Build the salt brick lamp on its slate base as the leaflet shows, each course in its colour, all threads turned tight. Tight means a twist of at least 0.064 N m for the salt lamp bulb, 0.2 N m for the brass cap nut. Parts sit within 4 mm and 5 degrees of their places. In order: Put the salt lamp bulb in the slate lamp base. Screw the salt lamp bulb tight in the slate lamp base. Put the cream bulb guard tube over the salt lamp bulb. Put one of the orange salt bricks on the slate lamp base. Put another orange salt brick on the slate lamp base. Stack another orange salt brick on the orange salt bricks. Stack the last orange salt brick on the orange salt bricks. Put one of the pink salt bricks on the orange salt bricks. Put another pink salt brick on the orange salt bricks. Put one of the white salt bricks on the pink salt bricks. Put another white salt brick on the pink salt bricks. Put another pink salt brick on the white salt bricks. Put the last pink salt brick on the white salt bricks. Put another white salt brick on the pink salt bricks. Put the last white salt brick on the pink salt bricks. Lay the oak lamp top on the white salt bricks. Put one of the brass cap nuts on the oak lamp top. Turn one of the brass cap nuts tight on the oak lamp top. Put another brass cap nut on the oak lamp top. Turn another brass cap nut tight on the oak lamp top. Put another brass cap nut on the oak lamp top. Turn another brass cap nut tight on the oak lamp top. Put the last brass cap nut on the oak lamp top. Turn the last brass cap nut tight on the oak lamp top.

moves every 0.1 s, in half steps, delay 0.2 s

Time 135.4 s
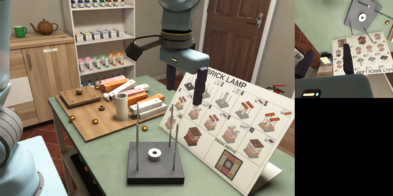C527 R516556365500600500443500582072e438481355

hold
R500494500
R500480500e500482500
R500464500e500464500
R500454500e500456500
R500454500e498458500
R500460500e500460500
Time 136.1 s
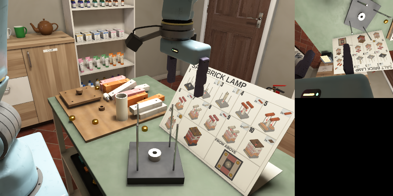C527 R516550365500600500443500582072e438478355

R500470500e504460499
hold
hold
hold
hold
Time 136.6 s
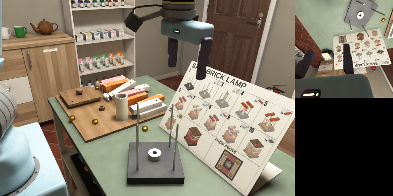C527 R516543365500600500443500582072e438467355

hold
B500501500
B500509500
B500522500
B500535500
B500546500
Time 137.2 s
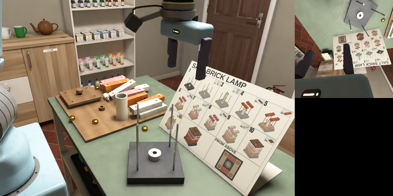C527 R516543366500600500443500582072e437468356

B501554499
B501558499
B500556500
B500550500
B500542499
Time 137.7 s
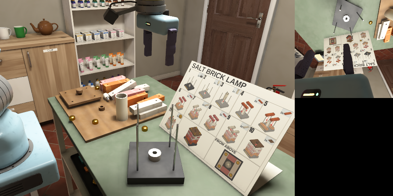C527 R501543388500600500443500582072e423468377

B500531499
B500517500
hold
hold
hold
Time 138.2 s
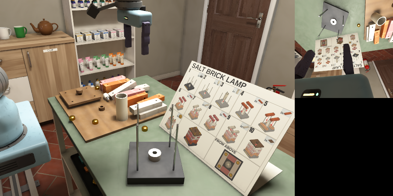C527 R489543405500600500443501582072e411468394

hold
hold
hold
R495500511500506500463
R490502526500516498500
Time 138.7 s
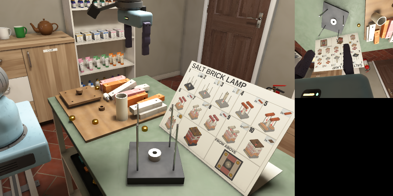C527 R490543404500600500443500582072e412468393

R482512545499524496500
R477522564497530496500
R472532577497534496500
R469538583499536496500
R468540585499538494500
